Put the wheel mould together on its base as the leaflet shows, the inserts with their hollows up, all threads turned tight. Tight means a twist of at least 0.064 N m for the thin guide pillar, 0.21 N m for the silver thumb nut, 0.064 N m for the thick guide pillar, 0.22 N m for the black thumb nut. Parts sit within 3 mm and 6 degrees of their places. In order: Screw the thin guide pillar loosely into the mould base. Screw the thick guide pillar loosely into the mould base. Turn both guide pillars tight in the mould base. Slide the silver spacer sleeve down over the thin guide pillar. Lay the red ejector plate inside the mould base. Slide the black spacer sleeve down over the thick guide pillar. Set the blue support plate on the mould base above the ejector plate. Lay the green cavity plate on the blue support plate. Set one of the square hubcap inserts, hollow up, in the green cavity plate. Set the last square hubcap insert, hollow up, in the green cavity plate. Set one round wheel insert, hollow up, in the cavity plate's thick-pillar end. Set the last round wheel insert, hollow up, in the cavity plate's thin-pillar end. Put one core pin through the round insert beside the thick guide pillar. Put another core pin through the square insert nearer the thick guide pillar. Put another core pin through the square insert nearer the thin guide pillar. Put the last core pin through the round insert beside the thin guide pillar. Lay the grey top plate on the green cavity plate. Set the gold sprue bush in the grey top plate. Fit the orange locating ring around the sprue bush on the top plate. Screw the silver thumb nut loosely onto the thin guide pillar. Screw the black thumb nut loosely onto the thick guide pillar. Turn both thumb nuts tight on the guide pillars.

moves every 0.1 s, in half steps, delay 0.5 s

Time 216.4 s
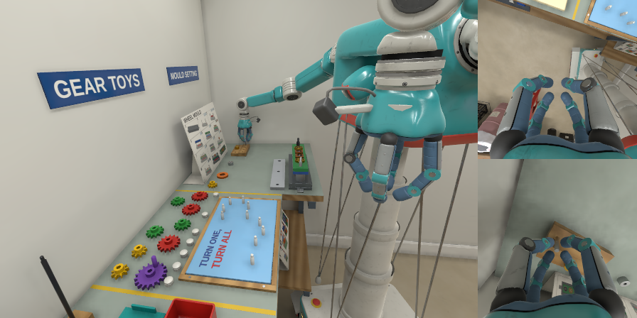C522 R498607589499600500456500410018t500484623i516500623m500516623r484500623e561535557 L545543321500600500423500564022t500518623i518500623m500483623r483500623e606489282

Rt500505500i496500500m500495500r505500500
Ri496500500
Rt500505500i495500500m500495500r505500500
Rt500505500i495500500m500495500r505500500
Rt500505500i495500500m500495500r505500500
Rt500502500i495500500r505500500
Rt500502498i497500498m500496497r503500498
R500498500t500507496i491500494m500490494r510500494
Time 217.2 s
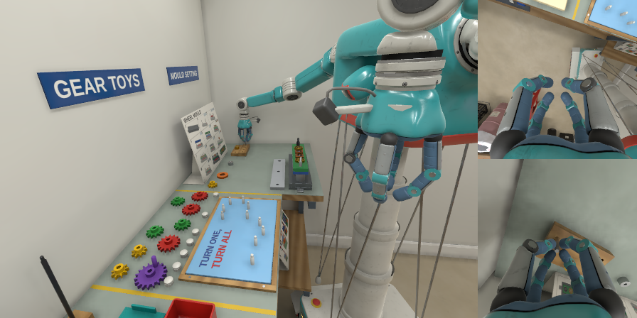C522 R498607589499600500456500410010t500488623i513500623m500512623r488500623e561535557 L545543321500600500423500564022t500518623i518500623m500483623r483500623e606489282

Rt500511493i485500490m500484490r515500490
Rt500512493i484500490m500483489r517500489
Rm500483490r516500490
hold
hold
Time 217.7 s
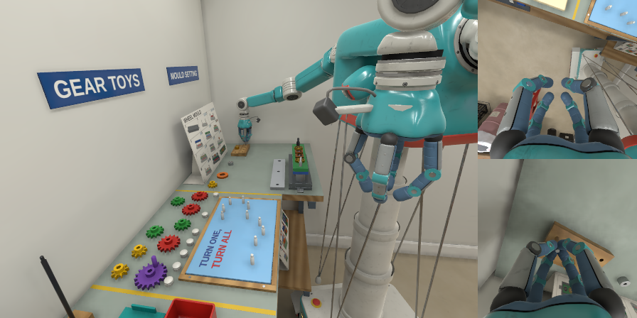C522 R498607589499600500456500410004t500492623i509500623m500509623r491500623e561535557 L545543321500600500423500564022t500518623i518500623m500483623r483500623e606489282

R502494501 L502494501
R502480501e499486498 L502480501e500484500
R502462501e497470495 L502462501e500468500
R500450500e499460496 L500452500e500456500
R502446501e504460499 L501448498e500454500
R502448501e504462501 L502448501e500456500
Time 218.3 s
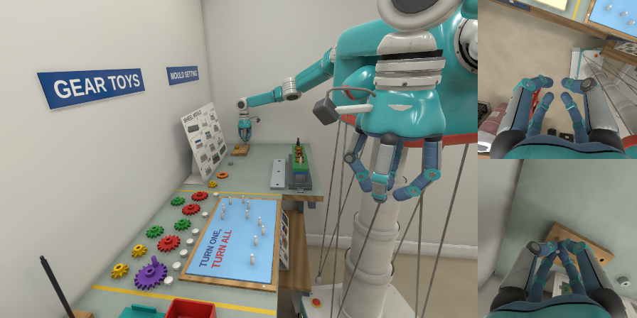C522 R498607589499600500456500410002t500492623i508500622m500508623r492500623e561535557 L545543321500600500423500564022t500518623i518500623m500483623r483500623e606489282

R502456501e501464498 L502456501e500460500
R501466498e496466493 L502466501e500464500
R501478498e493472490 L500478500e498474499
Le501490498
hold
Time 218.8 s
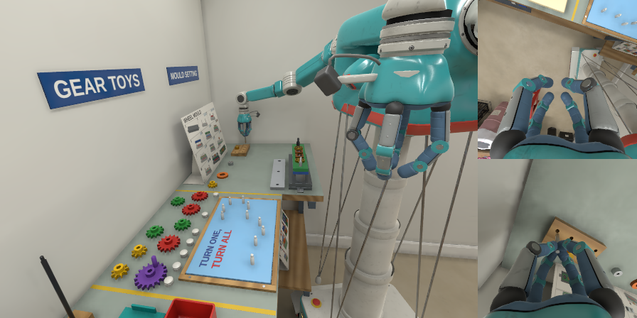C522 R498596589499600500456500410002t500492623i508500622m500508623r492500623e561525556 L545532321500600500423500564022t500518623i518500623m500483623r483500623e606478282

hold
hold
L502496499
R507494490
R517492470
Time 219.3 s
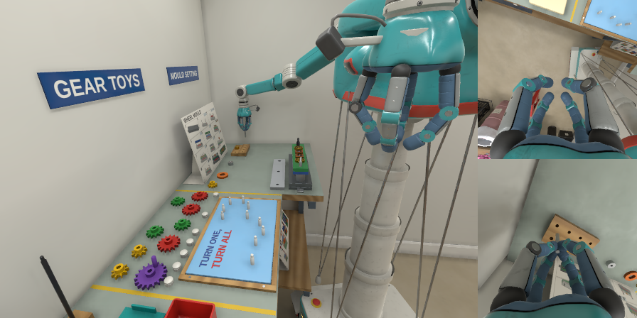C522 R498590589499600500456500410002t500492623i508500622m500508623r492500623e560519555 L545526321500600500423500564022t500518623i518500623m500483623r483500623e606472282

R531490444
R542488420
R548486406
R550486400498498501500
R550486400
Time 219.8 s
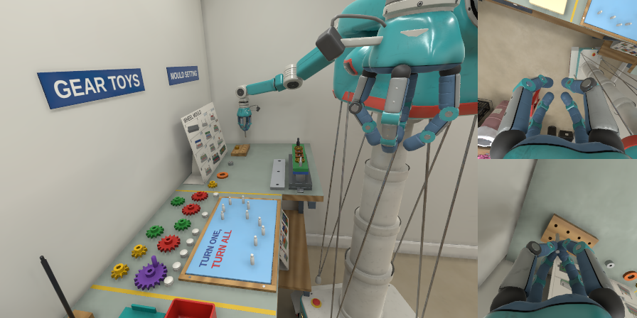C522 R500590586499600500456500410002t500492623i508500622m500508623r492500623e565522557 L545526321500600500423500564022t500518623i518500623m500483623r483500623e606472282

R549484402
R547484401e543526489
R547486401
R549486402
R549486402
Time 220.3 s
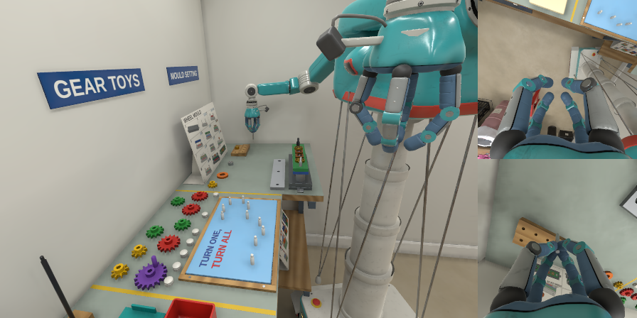C522 R512587562499600500456500410002t500492623i508500622m500508623r492500623e585529561 L545526321500600500423500564022t500518623i518500623m500483623r483500623e606472282

R549484402
R549484402
R547486403e498510491
R547486403e481492507
R549486404501498498500e471488508
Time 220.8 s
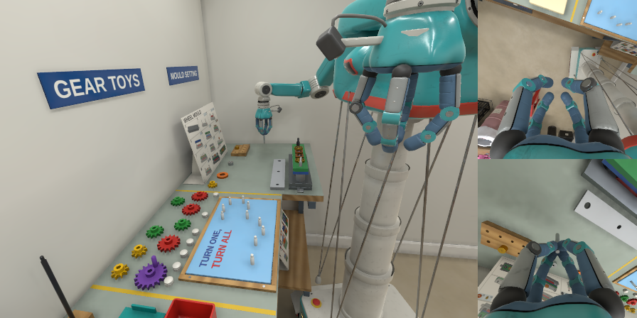C522 R524584538498600500457499410002t500492623i508500622m500508623r492500623e594534558 L545526321500600500423500564022t500518623i518500623m500483623r483500623e606472282

R549486404e464496496
R549486402e453500489
R549484402e440502483
R547486408e434504475
R543488415e430502467
